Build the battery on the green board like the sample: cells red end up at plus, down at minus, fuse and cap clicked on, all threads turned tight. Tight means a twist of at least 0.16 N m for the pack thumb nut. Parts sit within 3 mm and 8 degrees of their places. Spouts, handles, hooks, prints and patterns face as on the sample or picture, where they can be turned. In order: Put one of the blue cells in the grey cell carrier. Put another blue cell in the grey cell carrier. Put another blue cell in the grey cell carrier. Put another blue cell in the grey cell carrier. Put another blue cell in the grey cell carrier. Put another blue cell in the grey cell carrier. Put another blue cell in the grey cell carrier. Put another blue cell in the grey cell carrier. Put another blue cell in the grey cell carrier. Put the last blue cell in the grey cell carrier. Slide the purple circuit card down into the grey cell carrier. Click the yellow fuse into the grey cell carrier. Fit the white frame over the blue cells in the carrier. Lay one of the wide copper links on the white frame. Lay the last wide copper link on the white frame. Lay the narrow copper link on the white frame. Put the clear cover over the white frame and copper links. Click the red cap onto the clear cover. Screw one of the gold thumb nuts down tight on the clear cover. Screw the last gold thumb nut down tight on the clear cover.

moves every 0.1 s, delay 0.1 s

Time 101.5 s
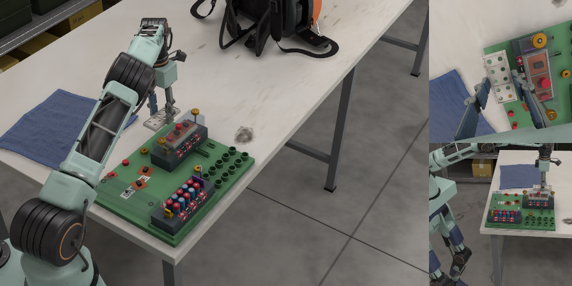C541 R460772594500600501579500439049e455685509

R503468483499518500500
R503480483499519500500
R502491484500519500500
R503495484500519500500
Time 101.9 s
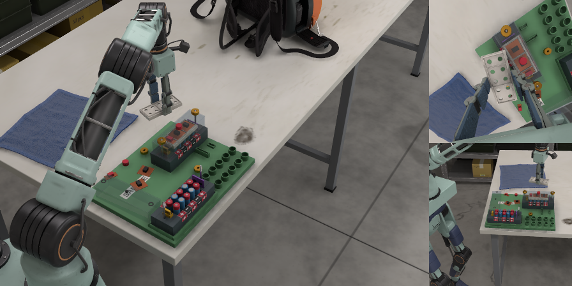C541 R461760587500600500559500419049e455672502

R502496483500519501500
R502498484500518501500
R503499483499519500500
R503499483499519500500
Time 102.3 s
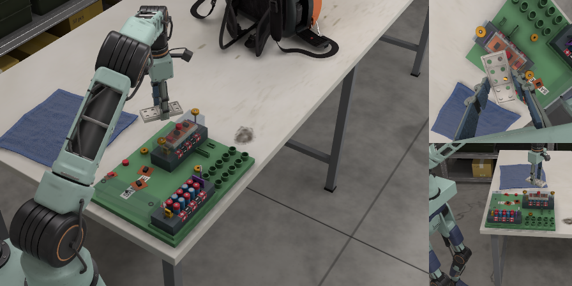C541 R462759579500600500533500406049e455664496

R503499484500519500500
R503499484500518500500
R503500484500518500500
R503500483499519500500
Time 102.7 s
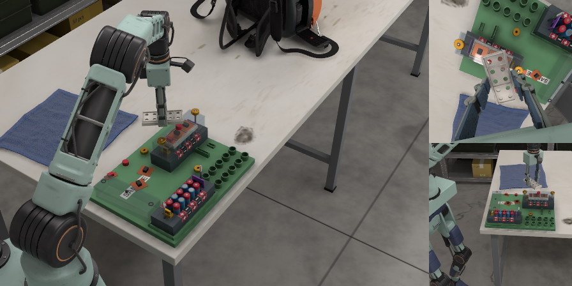C541 R463758572500600500505500400049e454658491

R503500484500519500500
R504500484500519500500
R504500483500519500500
R504499483499519500500
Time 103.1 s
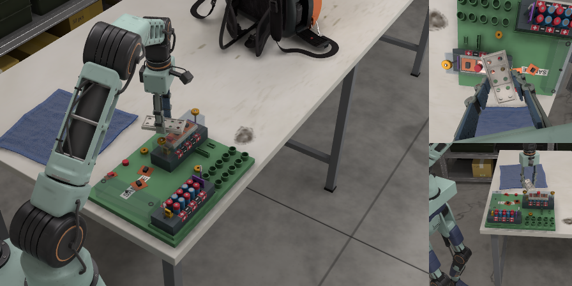C541 R464759565500600500475500403049e452653487

R504499484499518500500
R503500484500518500500
R504500484500519500500
R504500484500519500500
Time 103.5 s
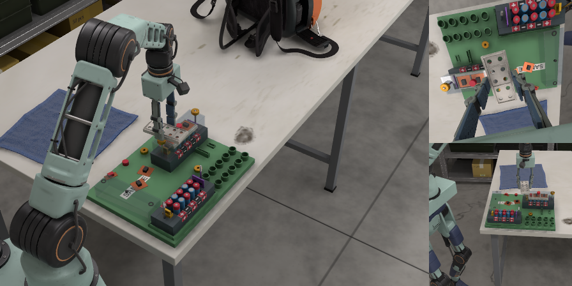C541 R466759558500600500449500414049e450649482

R505500484500519500500e492491492
R504500484500519500500
R504499484499519500500
R504500484499518500500
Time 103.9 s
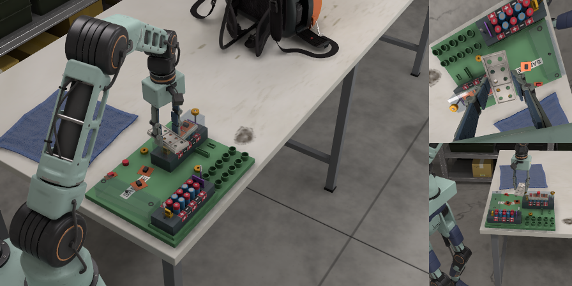C541 R468759551500600500426500432049e447645478

R505500484500519500500
R504500483500519500500
R505500483500519500500
R505500484500519500500
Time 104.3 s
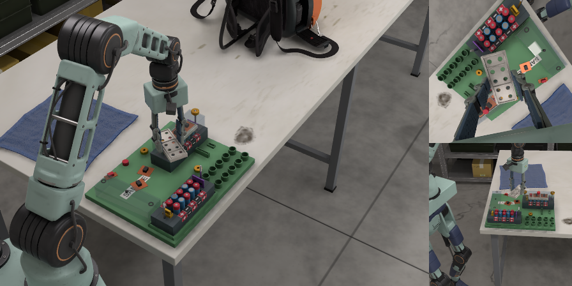C541 R470759543500600500410500456049e445642474

R505500484500519500500
R505500484499518500500
R506500484499518500500
R505500485500519500500
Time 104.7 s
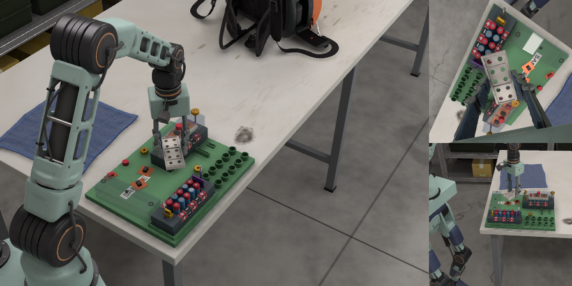C541 R472759536500600500401500484049e444639471

R506501484500519500500
R506501484500519500500
R506502484500519500500
R506502485500518499500
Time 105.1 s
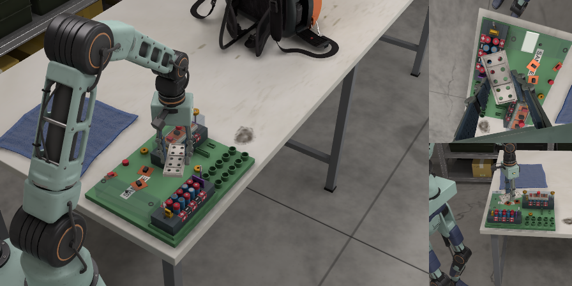C541 R475759529500600500401499513049e442637468

R506505484500519499500
R506509484499519500500
R506515484500519500500
R506521486500518500500
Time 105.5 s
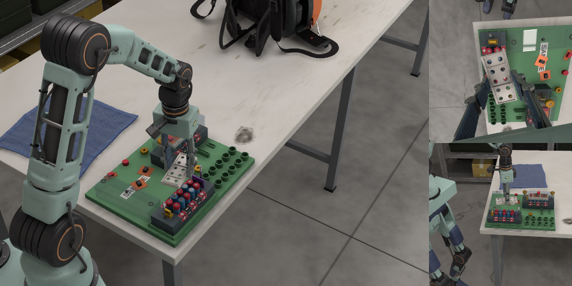C541 R477762523500600500409500541049e441636466

R505524488500513500500
R503524493500508500500
R501515497500504500500
hold
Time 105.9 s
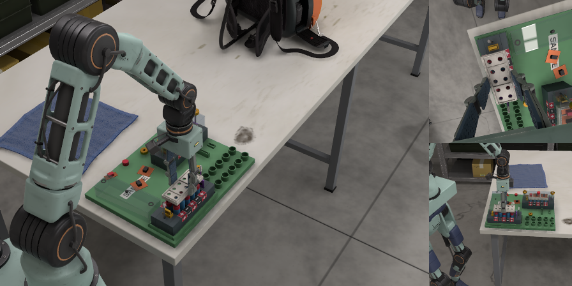C541 R479773518500600500418500557049e444638469

hold
hold
R500500500
R500502500
R500505500
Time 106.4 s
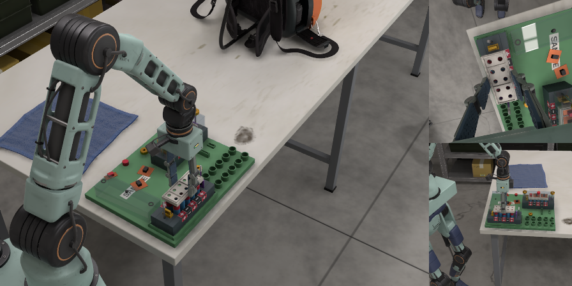C541 R479773518500600500418500557049e444639469

R500507500
R500508500
R500507500
R500506500
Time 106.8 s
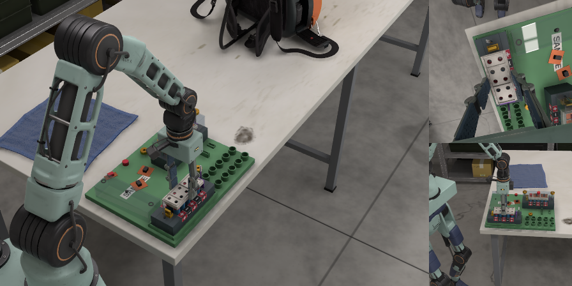C541 R479776518500600500418500557049e445640471

R500504500
hold
hold
R500500500500501500510
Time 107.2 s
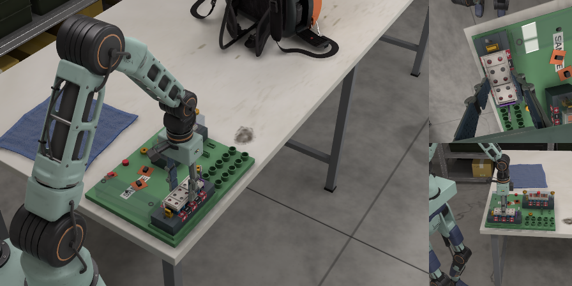C541 R479777518500600500418500557049e446641472

R500500500500500500506
R500500500500500500500
hold
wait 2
R500492500
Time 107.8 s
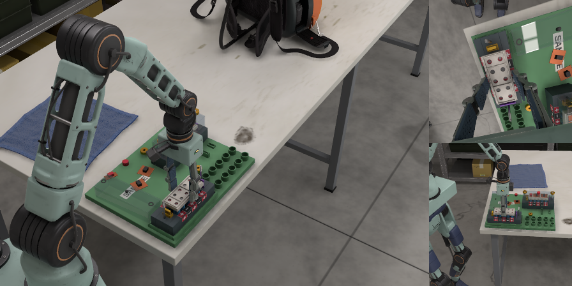C541 R479777518500600500418500557055e446641472

R499483500500500500472
R495481502500501500500
R490485507500503500500
R482491514500506500500
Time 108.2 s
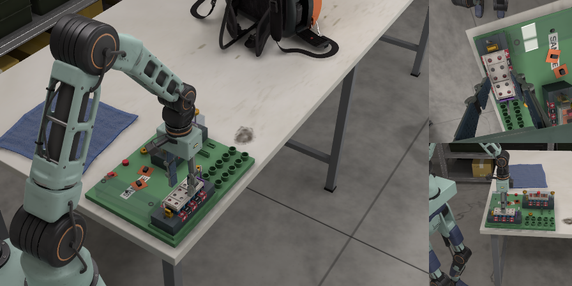C541 R478772518500600500418500558042e444638469

R474495519500509500500
R470500522500510500500
R470505522500510500500
R470514522500510500500
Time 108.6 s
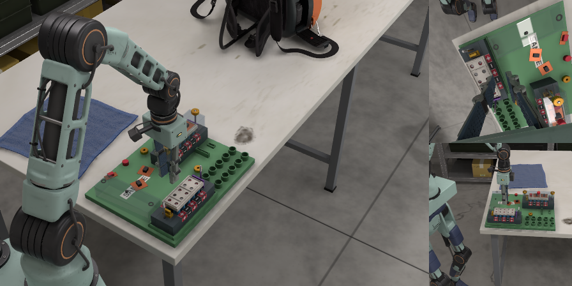C541 R468769526500600500426500567027e438638471

R470523522501510500500
R470529521501510501500
R471530521500510501500
R475525518500508500500
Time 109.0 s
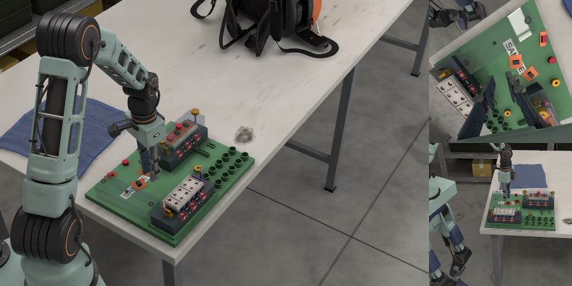C541 R455778536500600500437500578027e434643481

R480518513501506500500
R490509507
hold
R500500500
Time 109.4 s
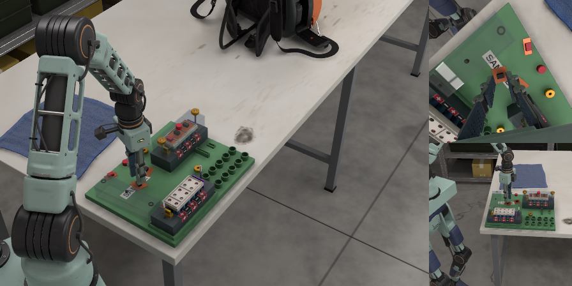C541 R446787542500600500445500583027e431648489

R500500500500500500500
R500500500
hold
R500505499
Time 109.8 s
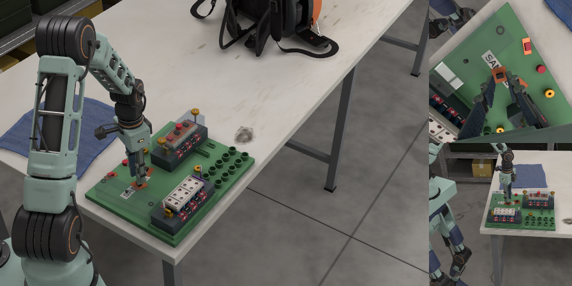C541 R446787542500600500445500583027e431648489

R500509499
R501511499
R501510500
R500506500
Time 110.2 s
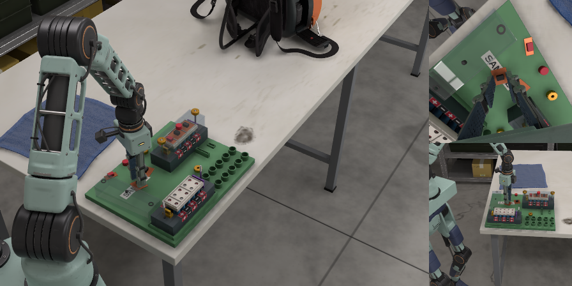C541 R447790542500600500445500583027e431650491

hold
hold
R500500500500501500485
hold
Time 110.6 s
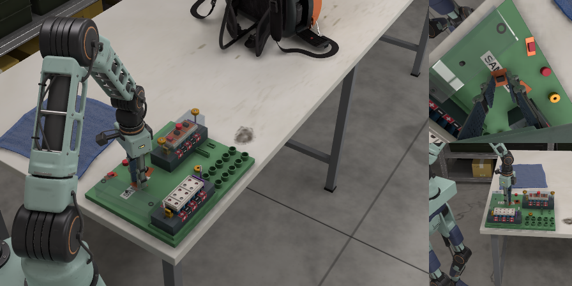C541 R447791542500600500445500583027e432651492

hold
hold
hold
R500500500500500500493
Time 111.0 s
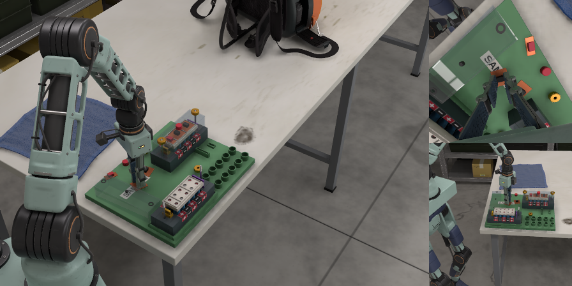C541 R447791542500600500445500584016e432651492

R500500500500500500504
hold
hold
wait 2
R505489498500498500500
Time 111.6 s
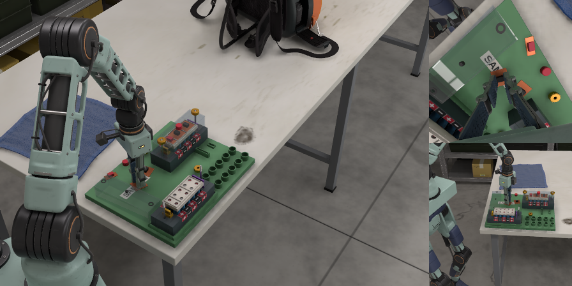C541 R447791542500600500445500584016e432651492

R511478495500496500500
R521473490500494500500
R530473487500491500500
R535472485499490500500
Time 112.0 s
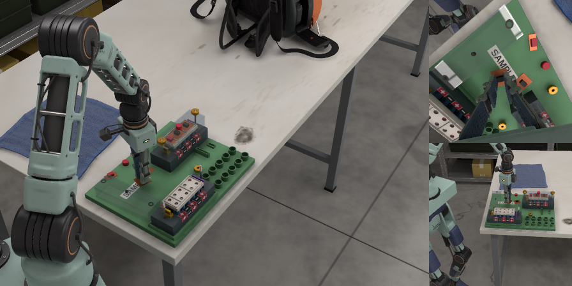C541 R451784539500600500441500581016e433646486

R534473485499490500500
R535477485500490500500
R535481485500490500500e509493485
R534489485499490500500
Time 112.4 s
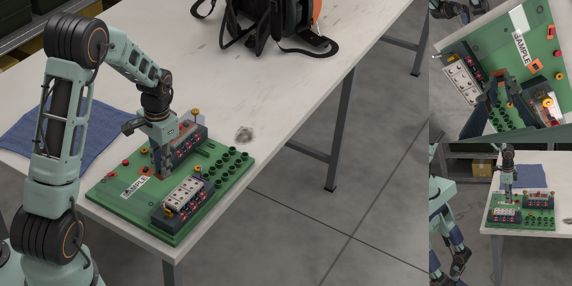C541 R466772533500600500429500571016e440641476

R533496485499490499500
R528502488500491499500
R522504491500493500500
R512503495
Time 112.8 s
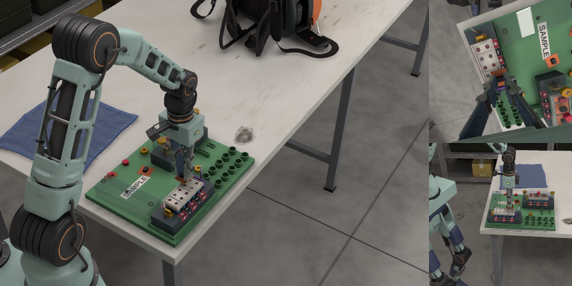C541 R480770526500600500419500559016e445640472

hold
R500500500500500499500
hold
R500501500
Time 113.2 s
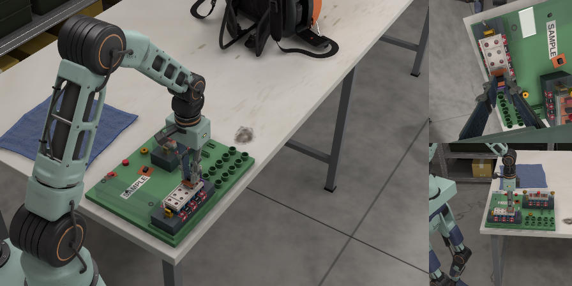C541 R483770525500600500418500557016e446641473

R500503500
R499506500
R499508500
R500507500
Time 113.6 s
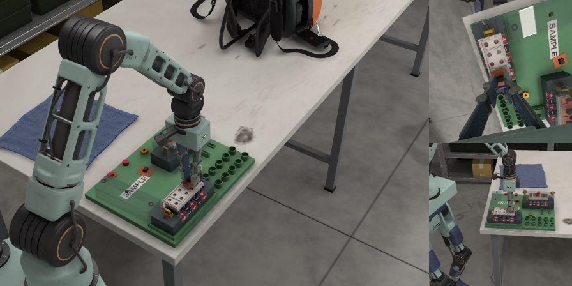C541 R483772525500600500418500557016e447641473

R500504500
R500502500
hold
hold
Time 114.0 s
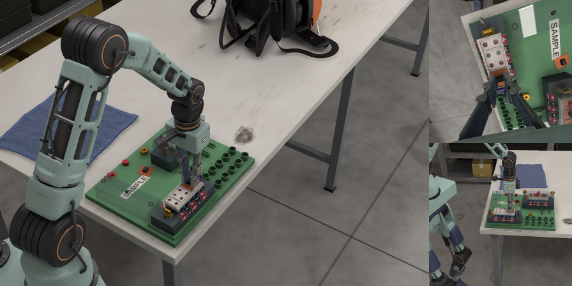C541 R483774525500600500418500557016e447642474

R500500500500500500510
R500500500500500500505
hold
hold
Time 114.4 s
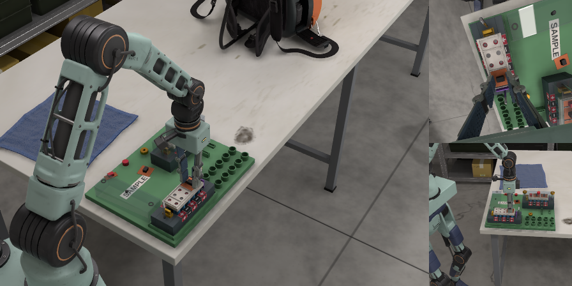C541 R483774525500600500418500557024e447642474

hold
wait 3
R500494500
R500488501
R496487504500499500500
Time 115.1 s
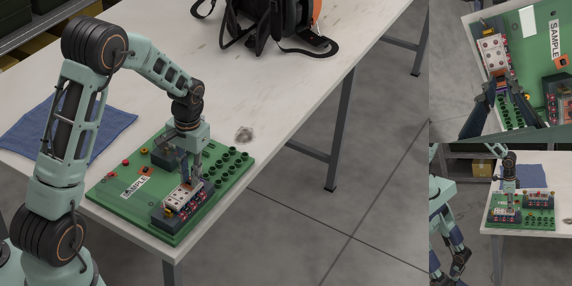C541 R483773525500600500418500557021e447642474

R490490508500498500500
R481495517500497500500
R472501525500495500500
R468510529499494500500
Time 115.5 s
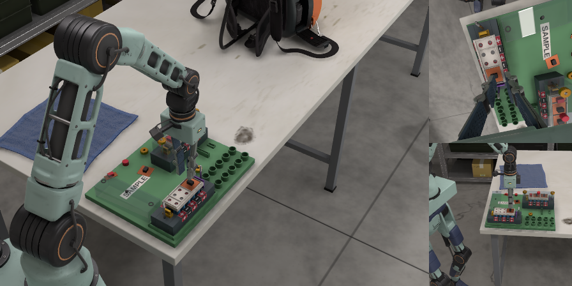C541 R479769529500600500416500555022e444641473

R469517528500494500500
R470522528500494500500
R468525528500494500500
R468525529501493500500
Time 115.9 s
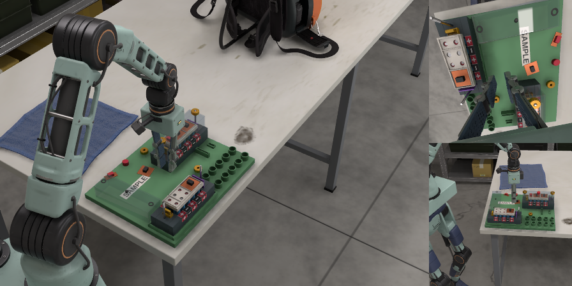C541 R466775541500600499412501547022e441646483

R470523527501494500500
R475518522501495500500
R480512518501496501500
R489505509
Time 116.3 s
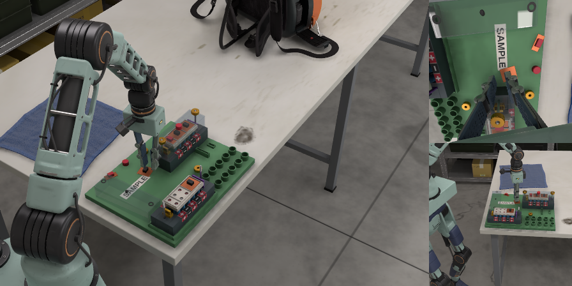C541 R453785553501600499408501538022e438653493

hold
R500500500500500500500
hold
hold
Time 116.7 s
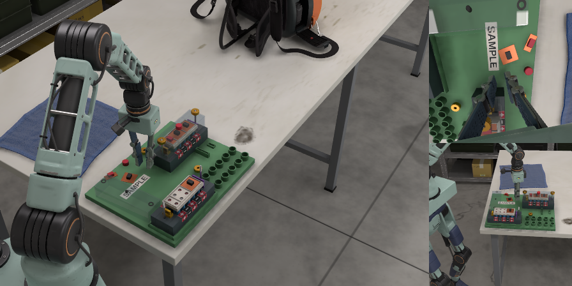C541 R450786556500600500407500537022e437655495

R495500496500498500500
R489499492500497500500
R482499488501495500500
R480499487500494500500
